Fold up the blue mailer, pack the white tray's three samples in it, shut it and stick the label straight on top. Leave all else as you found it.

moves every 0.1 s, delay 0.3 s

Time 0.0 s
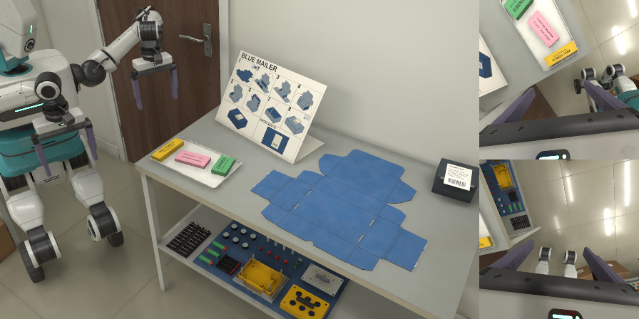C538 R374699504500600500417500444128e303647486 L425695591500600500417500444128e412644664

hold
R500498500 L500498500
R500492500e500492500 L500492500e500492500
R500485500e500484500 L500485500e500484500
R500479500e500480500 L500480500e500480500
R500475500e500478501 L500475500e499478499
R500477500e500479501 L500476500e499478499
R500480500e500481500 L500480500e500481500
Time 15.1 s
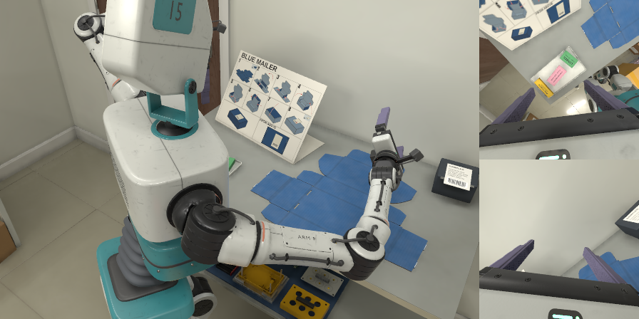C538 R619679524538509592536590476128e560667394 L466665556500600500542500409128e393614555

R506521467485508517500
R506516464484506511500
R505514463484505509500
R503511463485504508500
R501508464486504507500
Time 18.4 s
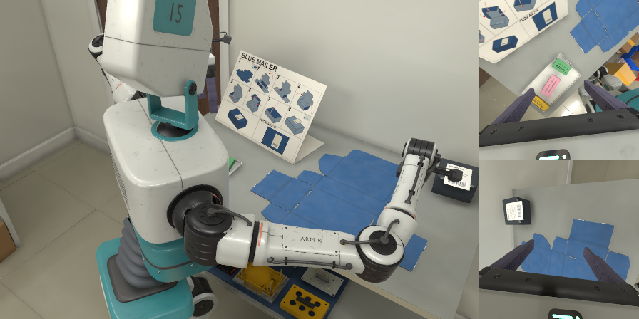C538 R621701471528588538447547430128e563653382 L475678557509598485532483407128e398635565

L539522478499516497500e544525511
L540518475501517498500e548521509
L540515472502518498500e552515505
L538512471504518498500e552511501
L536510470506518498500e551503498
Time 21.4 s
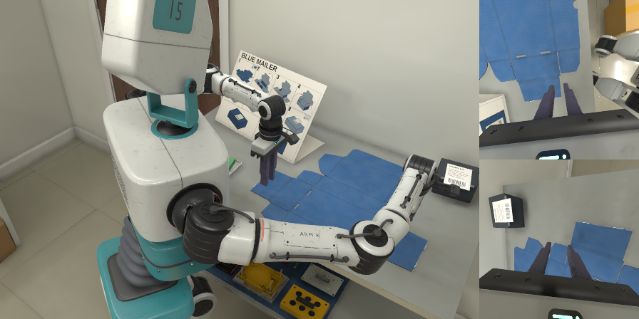C538 R627719477528589537447547429031e562659392 L522719508500600500440500420013e473657565

R505520504 L494522491498500501500
R501519502 L498520495
R498516500 L502518500
R494512498 L506513502
R491508496 L508508503
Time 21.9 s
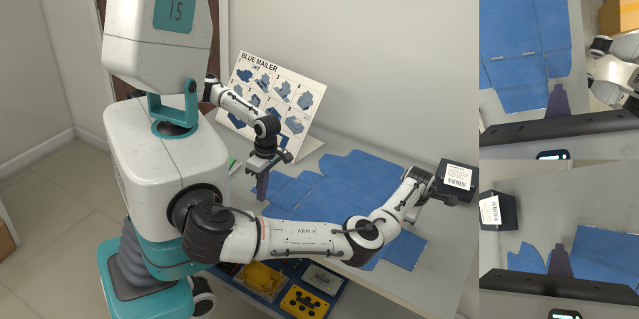C538 R631731480528588537447547429000e561664400 L517732502497600496440494420000e472665563

R488504490499502501500 L505504504500502500500
R485502483498505502500 L503502506500505500500
R483503477496507504500 L500502508501507499500
R481504473495509505500e502496475 L496502510501508499500
R480505471495510505500e502496475 L493502509500509500500e493495506
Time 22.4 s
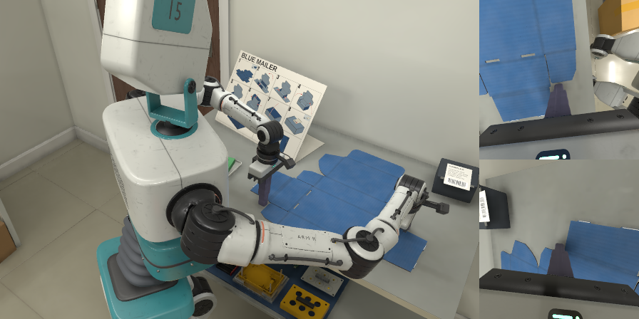C538 R626735477529589536445546430000e560668395 L519736502496600495438493422000e473667562

R479506469494510506500e500497479 L492502508501510501500
R478506469494509506500 L492502508501510501500
R477506470495509506500 L492502508501509501500
R477506471495510506500 L493502508500509501500
R478506472495509506500 L493502507500509501500
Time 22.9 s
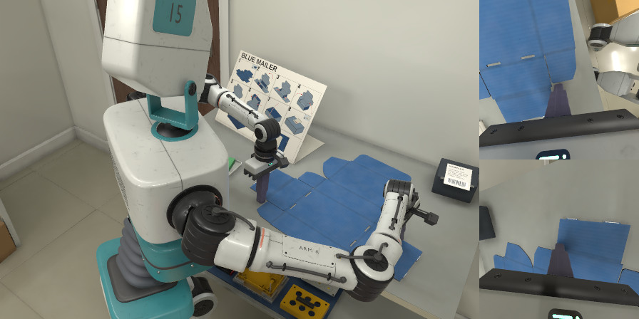C538 R617735465529592527433540438000e561666381 L518736505497600496427495432000e470665565

R480505475496508506500 L494502506501508501500
R481505477497507505500 L495502505501507501500
R481505479497507505500 L496502505501507501500
R481505479496507505500e497498488 L496502505500506501500
R481506480496507505500e498496490 L497502505500506501500
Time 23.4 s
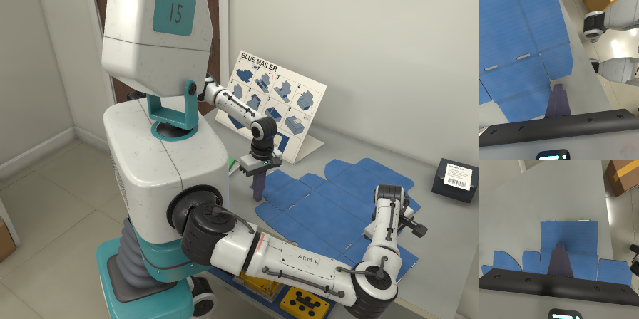C538 R606735450525596516419530449000e559666371 L515736508496600497415495447000e467664566

R483504481497507505500 L497500505501506500500
R488495488498504505500 L497492504501504500500
R491486498500501504500 L499482497501501498540
R481484514506499508500 L507478481504500493540
R465490527511498513500 L514480464507500487540
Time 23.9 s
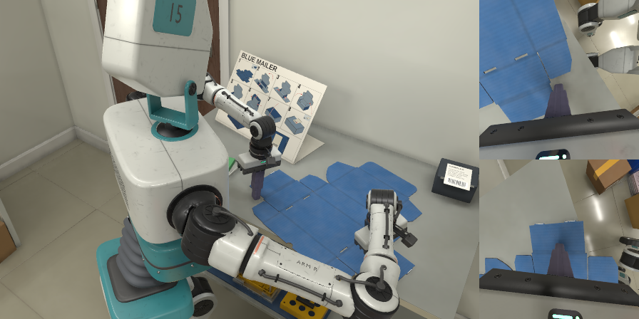C538 R597735440520598509412522458000e558664364 L514736510495600497410495457000e466664567

R452496537516498518500 L521483451509500482540
R445499542518497520500e497513501 L523485445510500480540
R451501537516497518500e497513502 L516490445508500482540
R462503529513498514500 L508495448506500485532e548494447
R479507517508499508500 L499503454504500490500e539489450
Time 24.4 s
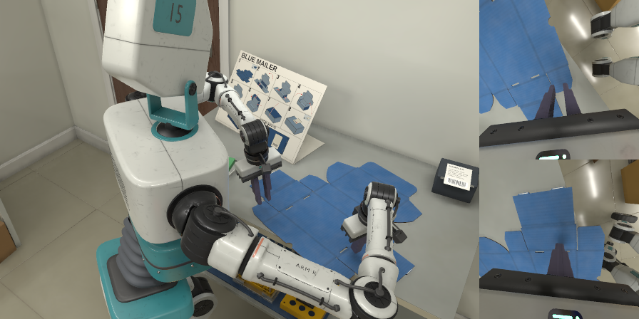C538 R579730453497596528409509459000e557665363 L520725493518598509411520458032e479662560

R493510506503500503500 L493508462502500494500e529486455
R499512501 L493506478e516488472
R500512500 L497502493500500500500e505495492
R500507500
hold
